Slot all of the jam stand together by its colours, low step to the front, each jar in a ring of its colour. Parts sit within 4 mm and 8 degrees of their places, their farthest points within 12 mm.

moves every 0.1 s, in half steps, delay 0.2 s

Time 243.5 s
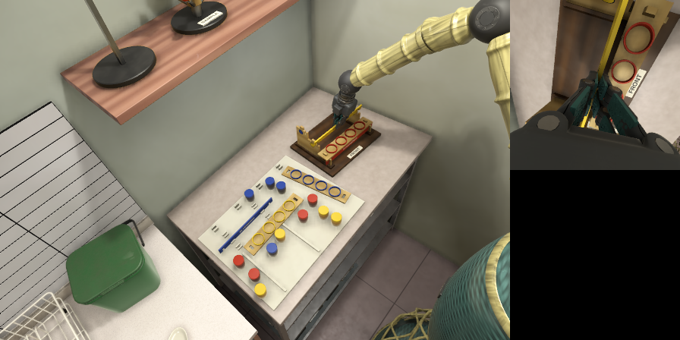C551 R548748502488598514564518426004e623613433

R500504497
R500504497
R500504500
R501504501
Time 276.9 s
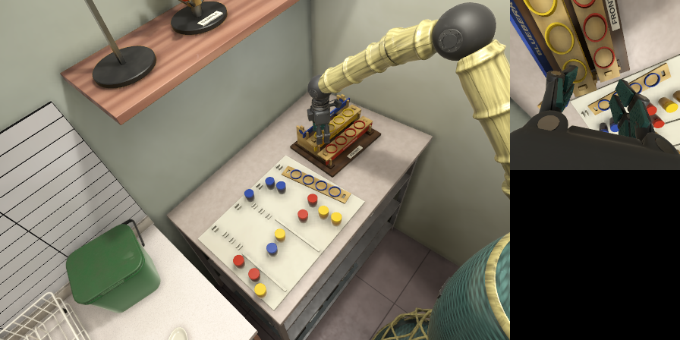C551 R526741479500600500504500400070e594608414

R479522432500538500500e456492448
R479526432499538501500e440496433
R478530434499538501500e424504418
R479536438500536500500e425512422
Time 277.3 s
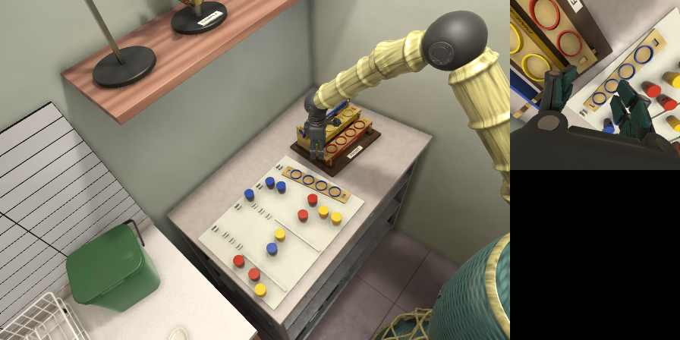C551 R521746464500600500475501403070e585606403

R483540445500534500500
R488546463500528500500
R494548476500518500500
R496540487500508500500
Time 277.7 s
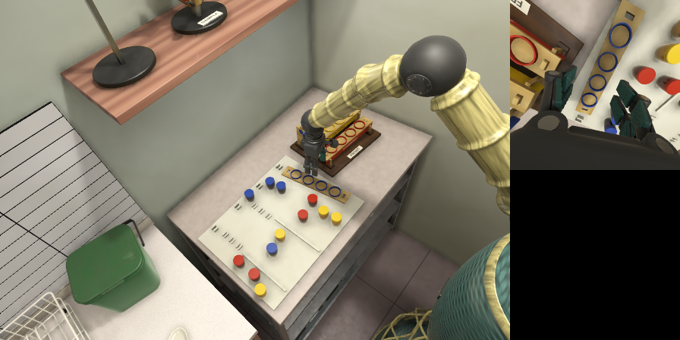C551 R517754450500600500449500414070e570608388

R497528494
R499514499
R500506500
hold
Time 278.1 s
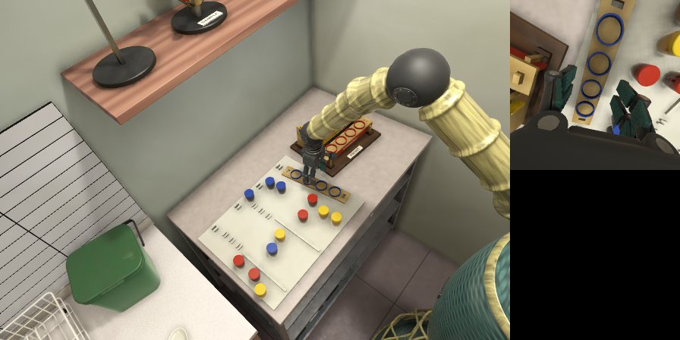C551 R516763447500600500441500419070e564612387

hold
hold
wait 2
R499510499
R499524499e487514504
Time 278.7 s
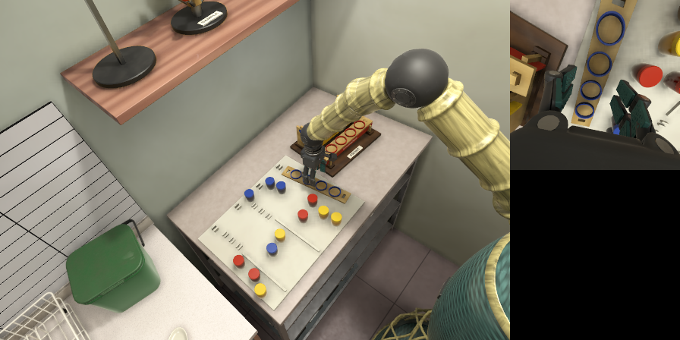C551 R516763447500600500442500419070e564613387

R500540500e474524502
R500548500501500501500e474530507
R500542500e484526512
R501528499e491518511
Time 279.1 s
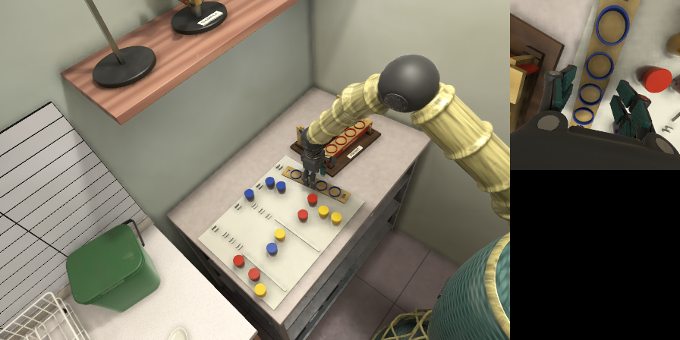C551 R515770447500600500442500419070e561616388

R501514499e495508507
Re498502504
hold
R500498500500500500479
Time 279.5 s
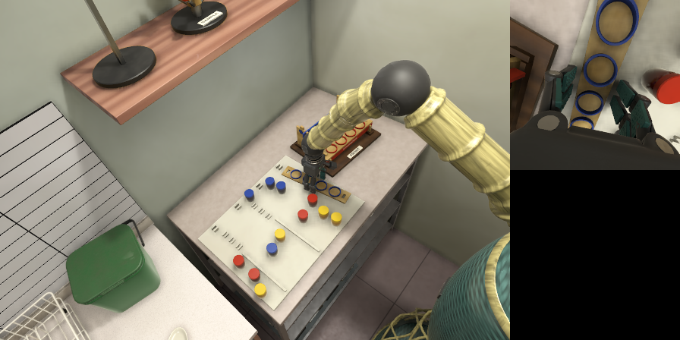C551 R516775447499600501442500419070e558620390

hold
hold
R500500500
R500498500
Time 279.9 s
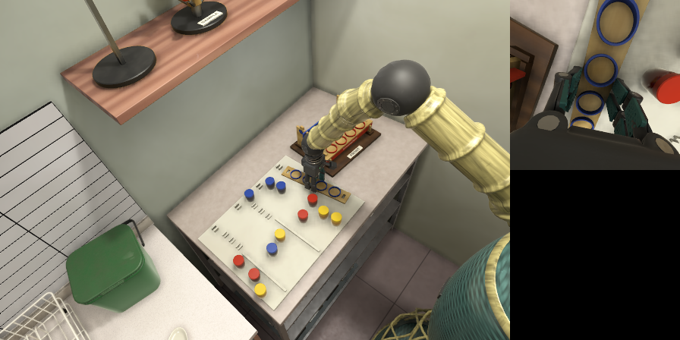C551 R516775447499600501442500419053e558620390

R500482500500500500493
R500462500500500500504
R501434504
R502412511500496500500
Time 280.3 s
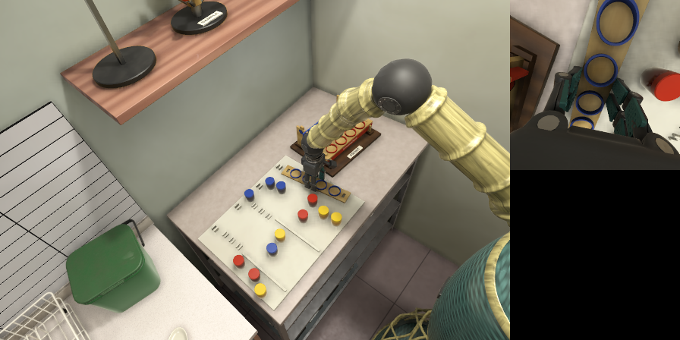C551 R515773447499600501442500419053e559619389

R505410520499482499500
R508420530499470499500
R511434542499464499500
R513440550500462500500
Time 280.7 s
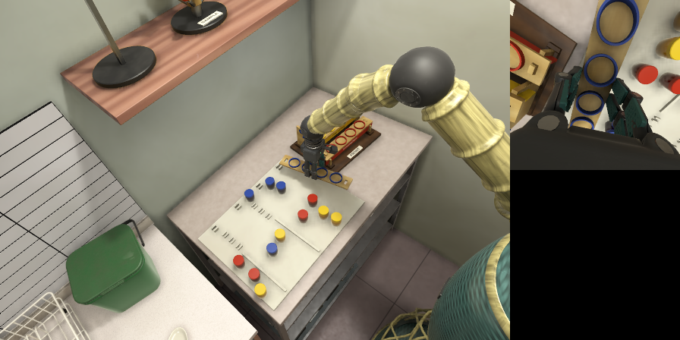C551 R516755450499600500449500414053e565610385

R514446557500464500500e550484544
R515454562500464500500
R516462569500464500500
R518468570499464499500
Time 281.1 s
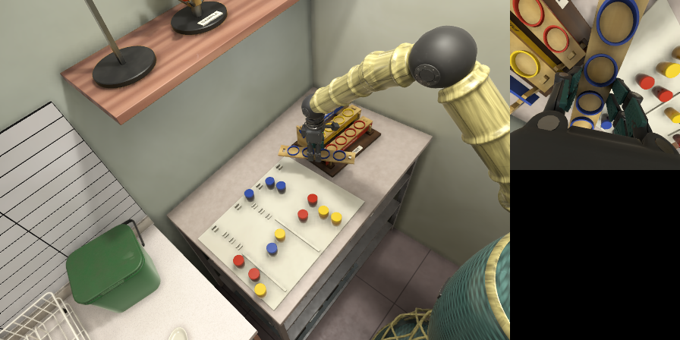C551 R519742461500600500475500403053e575605391

R516474572501464499500
R517478573501464499500
R519482575500464500500e539518559
R520484576500464500500e542522562
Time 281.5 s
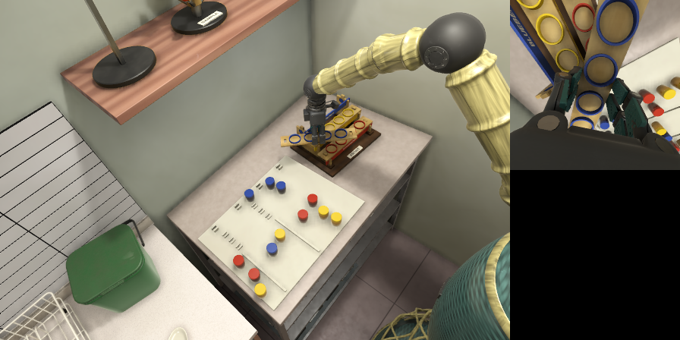C551 R523736477501600500503500400053e584606402

R519486577500464500500e537522556
R517484576501464499500e533524554
R519486575501464499500e533528551
R519488575503464500500
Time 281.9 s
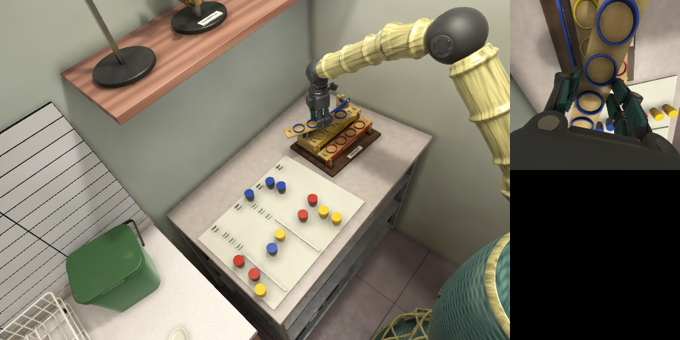C551 R527732494501600500531500405053e592610415

R519494575501464501500
R518502570500466500500
R514514557500474500500
R508524539503482500500
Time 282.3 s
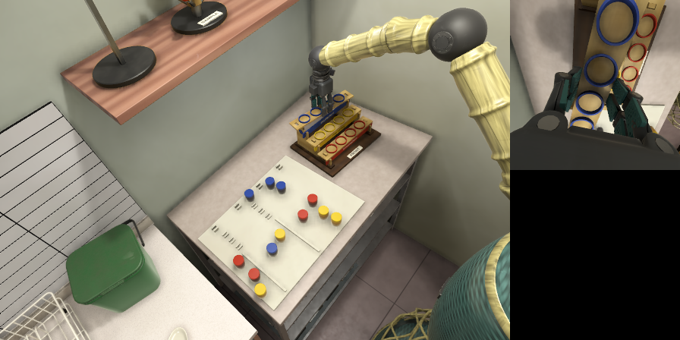C551 R531730511501600501556500417053e599617427

R503524519
R501520501500498500500
R500512497
R500506497
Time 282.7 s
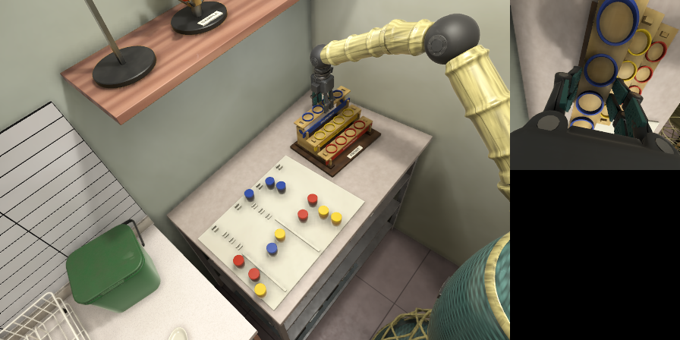C551 R533735519501600502565501424053e600624433

hold
R500500497
R499498499
hold
hold
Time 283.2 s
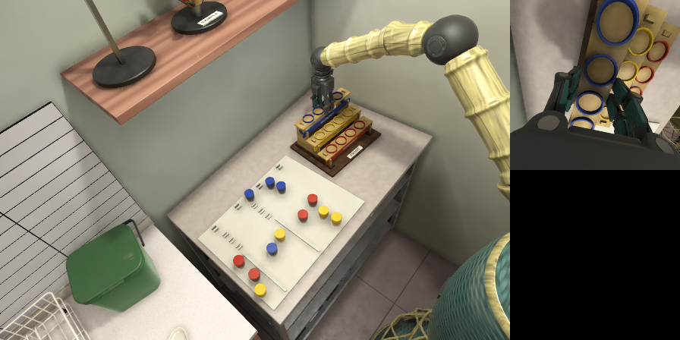C551 R533737518501600501565500424053e600625434

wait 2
R501502499503500500500
R501504499
R500506500
R500506500
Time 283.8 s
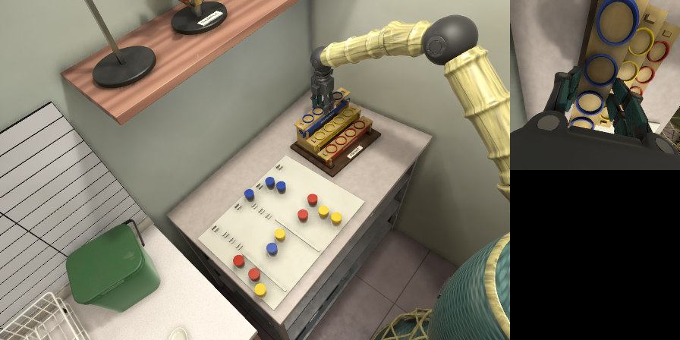C551 R533737518501600502565501424053e600625434

R500506500
R499504499
R499506499
R500510497
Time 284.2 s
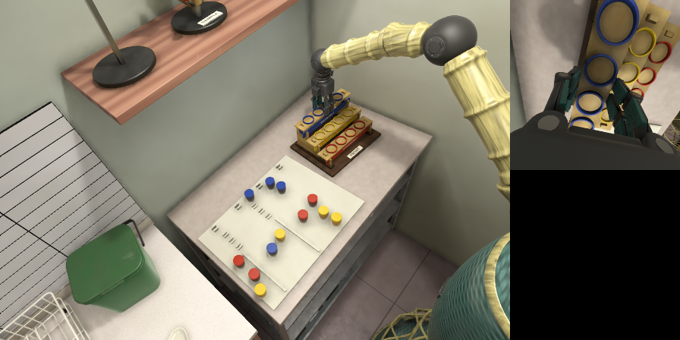C551 R533739519501600502565501424053e599625434

R499508499501500499500
R500504500
hold
hold
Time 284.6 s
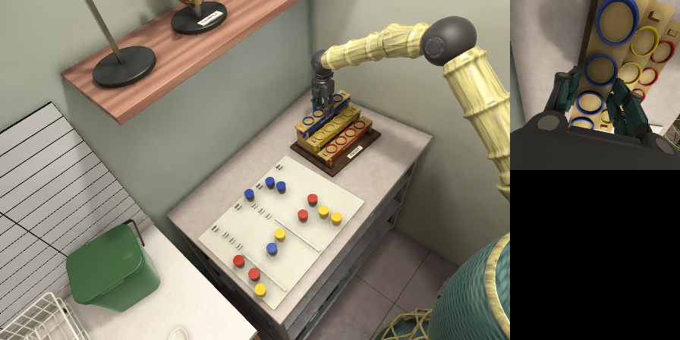C551 R533740518500600502565501424053e599626435

R499500499500500500500
R499502499
R500504500499500501500
R501506499499500501500
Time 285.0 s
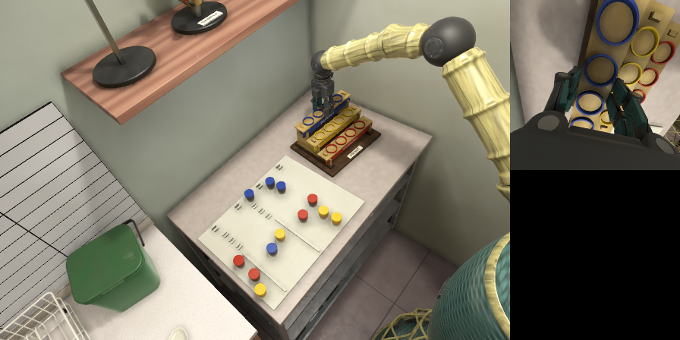C551 R533741518501600502565501424053e599626435

R501510499
R500514500e501506507
R500514500
R500512500
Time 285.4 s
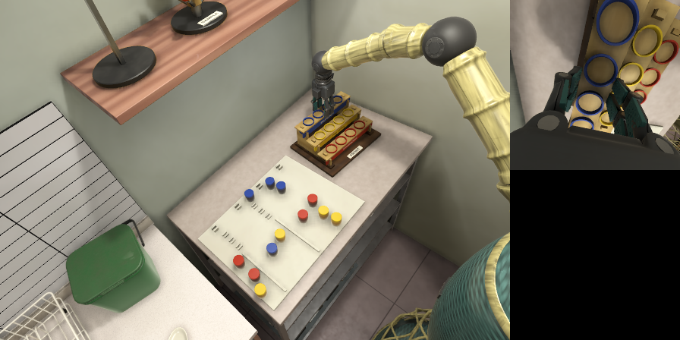C551 R533742519499600501565501424053e600627436

R499506499
R499500499
hold
R501498499
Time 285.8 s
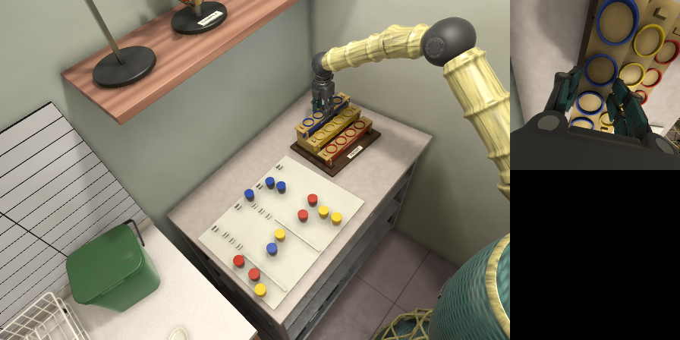C551 R533743519499600501565501424053e601628437

hold
hold
R499500499501500499514
hold
hold
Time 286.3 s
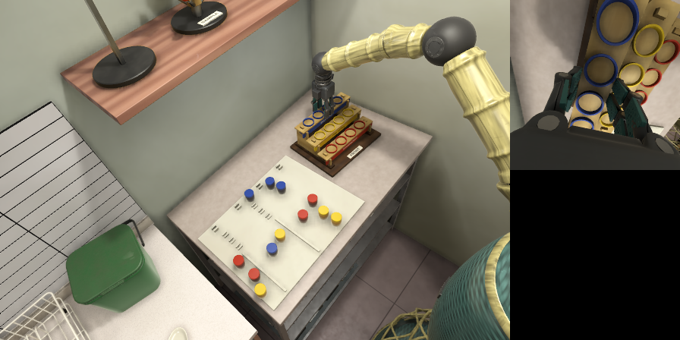C551 R533743518499600501565501424053e601627437

hold
R500494500
R500480500
R506464497
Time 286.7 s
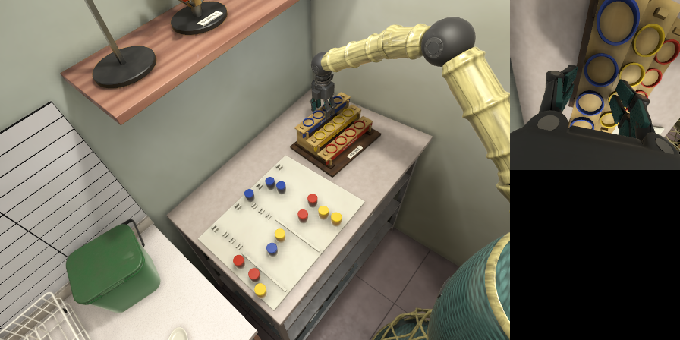C551 R533743518500600501565501424067e600627436

R536452489
R570452480
R593466472499500501500e579444483
R605486470497500500463e584452486
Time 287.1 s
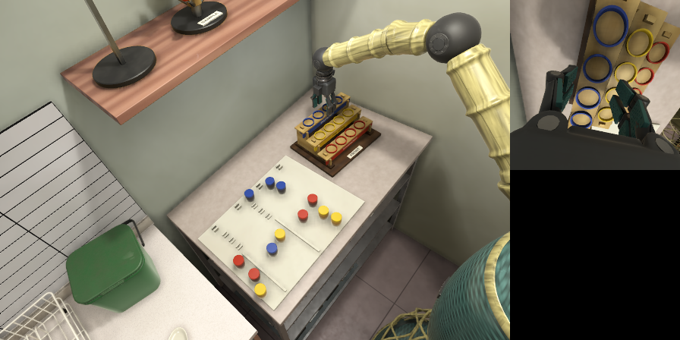C551 R536737518500600502565501424067e603623434

R605510470e576462488
R599528473
R579554477
R558576483
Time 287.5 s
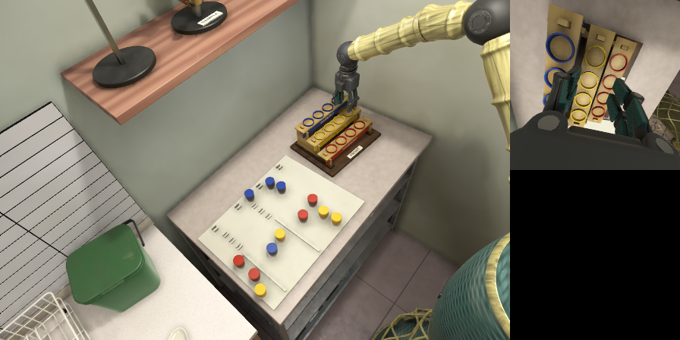C551 R558733512499600501565501424044e620612431

R530584492
R507572496e492532526
R500550497
R500530497
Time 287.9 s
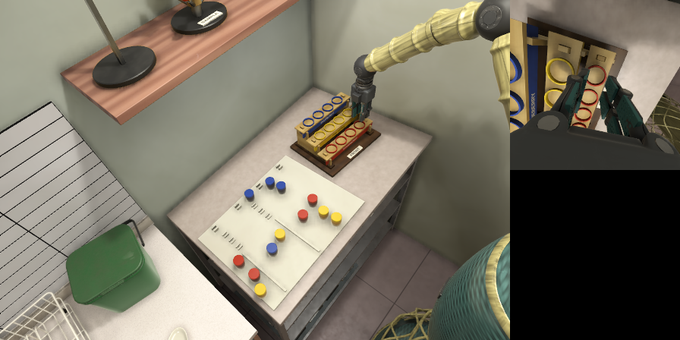C551 R571748509500600501565501424030e625613433

R500518497
R499516499
R497516500
R500514500
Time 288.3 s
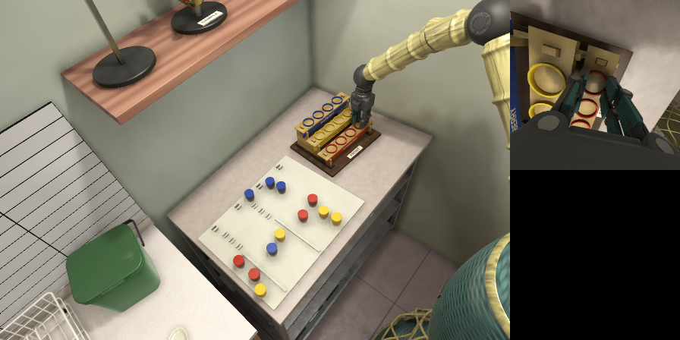C551 R572756509500600501565500424030e624617437

R500516500
R501518499
R500510500
R500502500
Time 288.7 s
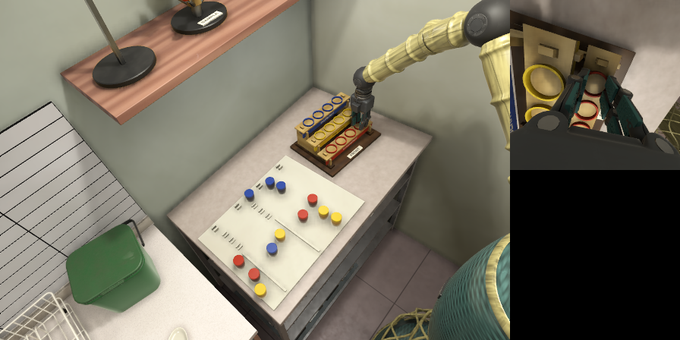C551 R571758509500600501565501424030e623619438

R500500497
R500500497
hold
hold
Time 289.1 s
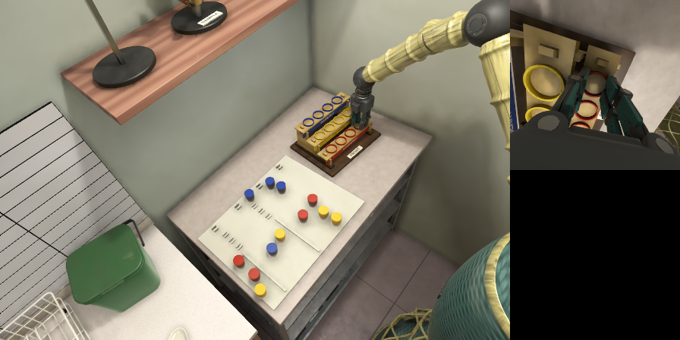C551 R571758509500600501565501424030e623618437

R499482499
R494462497500502500500
R482438486500506500500e506468473
R466424474500510500500
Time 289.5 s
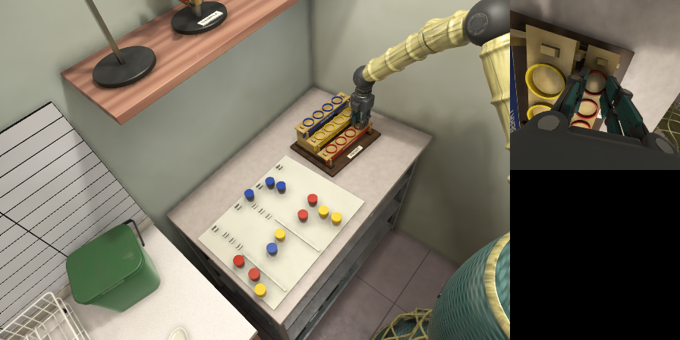C551 R571756509500600501565501424030e623617437

R445432460500518500500
R428452447500526500518
R417472440499528499500
R414486437499528499500e432486454
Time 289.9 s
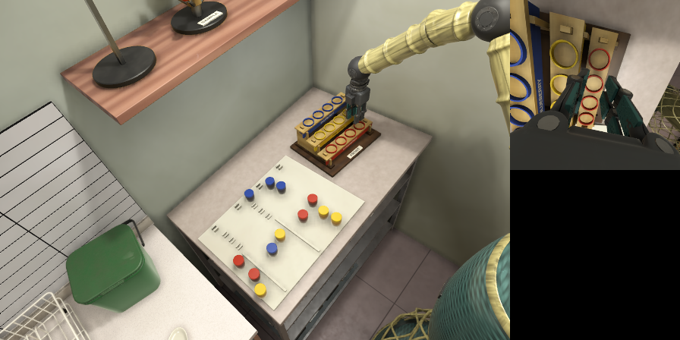C551 R562742502499600501556501417030e621609429

R414498437500528500500e433492458
R414504437500528500500
R414510435500526500500
R414514435500526500500
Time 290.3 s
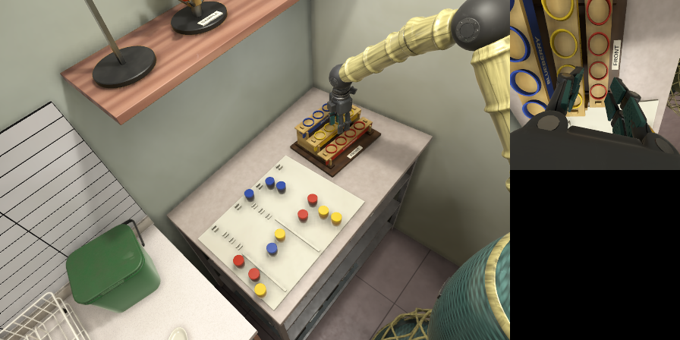C551 R544739488500600501537501407048e605606418

R414514437499528501500e433508458
R415514439500528503500e436512458
R415516439501528501500e433514455
R414516437500526500500e430516452
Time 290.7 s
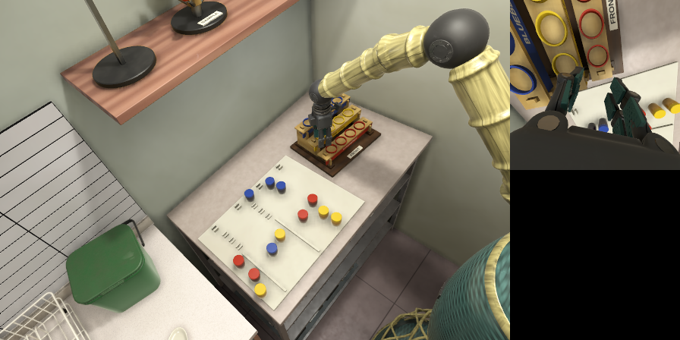C551 R525742474500600500517500401048e588607407

R413514436499526501500e432520451
R417516438500528500500e435522448
R417516440501528501500
R415518439500528503500
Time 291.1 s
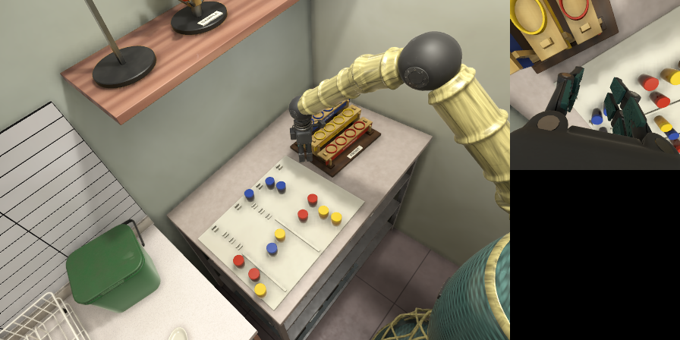C551 R506746460500600500496500400048e573610396

R418524439499526501500
R425530444500524500500
R443538457500520500500
R462540473501514501500
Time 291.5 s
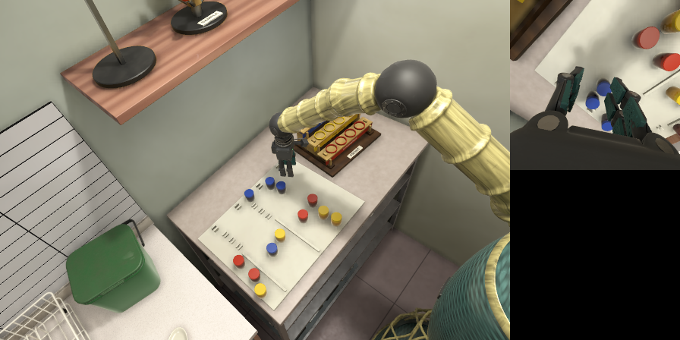C551 R488751447500600500476500403048e559617385

R481534488
R496526496
R501514499499500501500
hold
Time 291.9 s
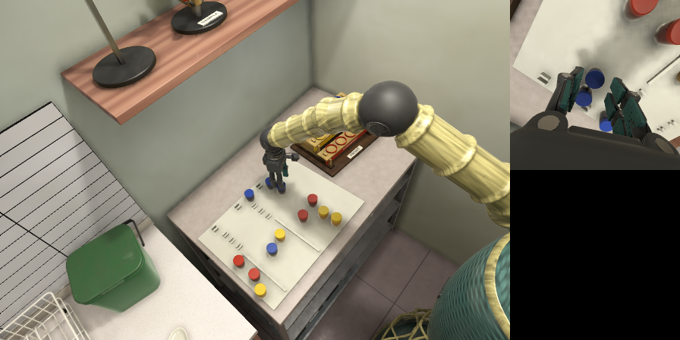C551 R481759442500600501467500405048e550624379

R501500501500500500500
hold
hold
hold
hold
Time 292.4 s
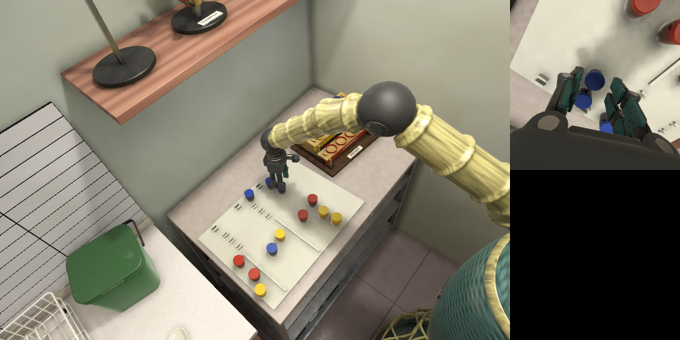C551 R481760442500600500467500405048e549625380

R500500500
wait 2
R500510500e501504510
R500520500
R500532500
R500536500
R499532499
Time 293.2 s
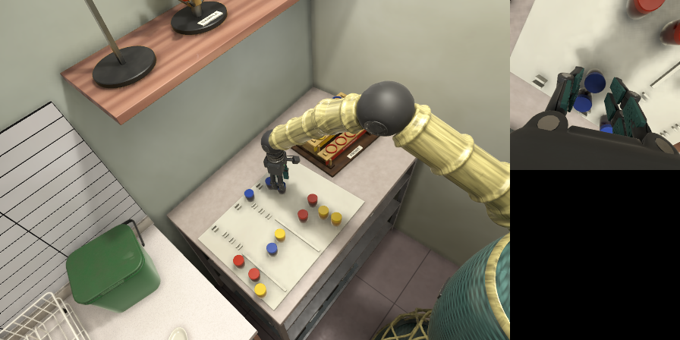C551 R481763442500600500467500405048e549626382

R500524500
R500512500
hold
hold
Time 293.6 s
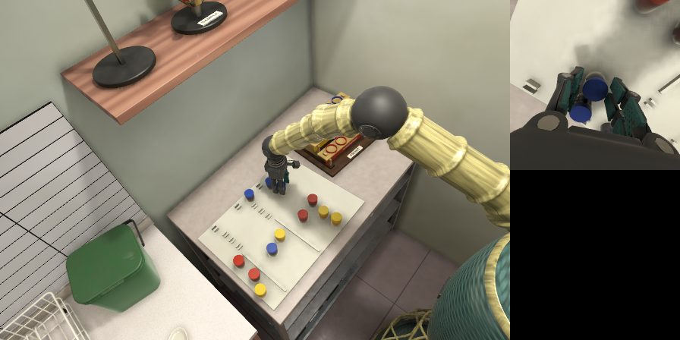C551 R481770442500600500467500405048e547630383

R501500499500500500485
hold
hold
hold
R500490500
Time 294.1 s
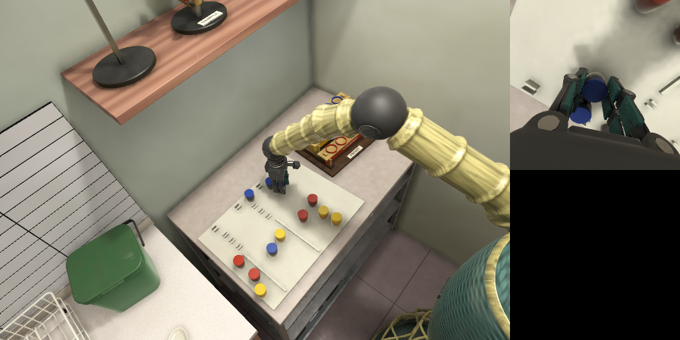C551 R481770442500600500467500405036e547630384

R500474500500500500496
R503448503
R508418509
R516404521500492500500e543448499
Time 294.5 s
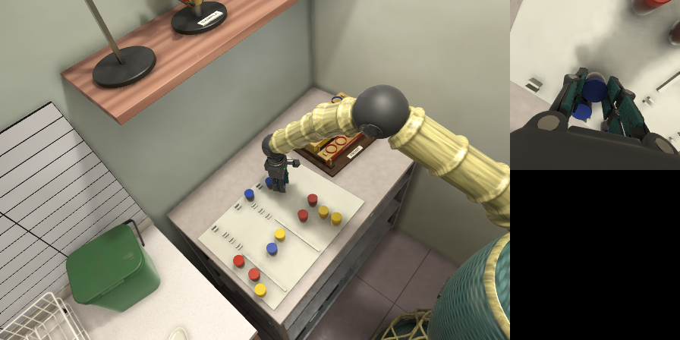C551 R481766442500600500467500405036e548629383

R525404534500480500500
R537414547499470499500
R545424559499468499500
R552438566500468500500
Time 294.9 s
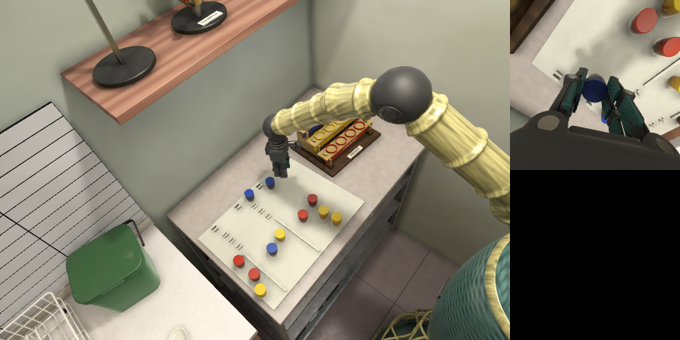C551 R485746448499600500477500403036e556618382

R556448574500468500500
R561458577500468500500e563482561
R561464580500466500500e566486564
R562472581500466500500e561494561
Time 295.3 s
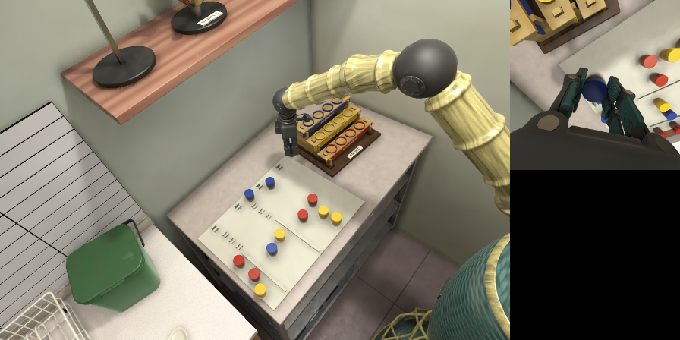C551 R497733463499600500502500400036e569611392

R564478583500468500500e556500560
R564484583500468500500e556504560
R564486583501468499500e556508560
R564490583501468499500
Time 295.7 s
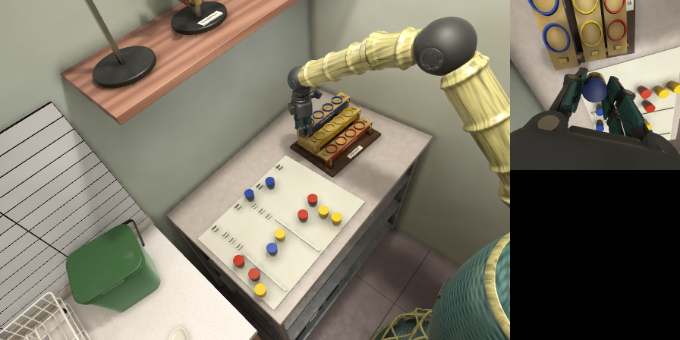C551 R511727481499600500527500404036e583609406

R564490583500468500500
R564490583500468500500
R565488584501468499500
R567490583501468499500e557524554
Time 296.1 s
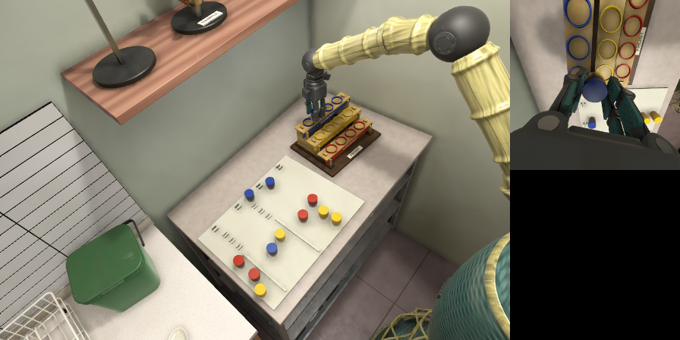C551 R525725500499600500550500413036e595612419

R564490583501468501500
R564494583501468501500
R562500581500468500500
R553512568501472499500
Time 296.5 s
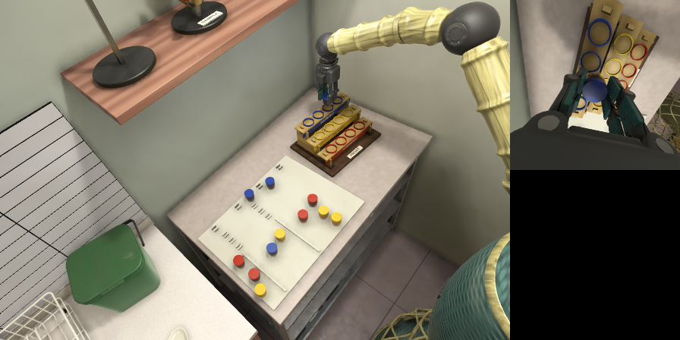C551 R539723519499600500570501429036e608617431

R540524550501480499500
R524530530501488499500
R509526510
R501518499
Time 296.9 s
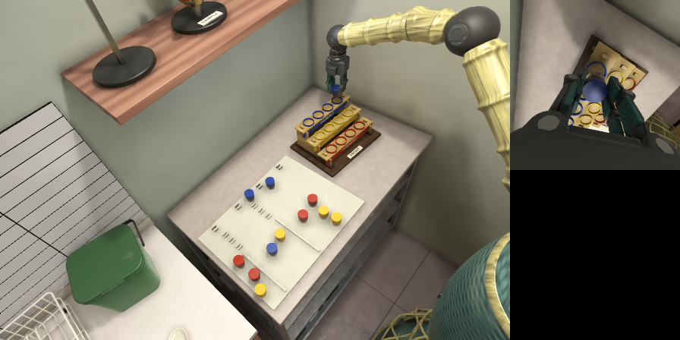C551 R550727533500600500582500443036e615625440

R499508496
R497502497
hold
hold
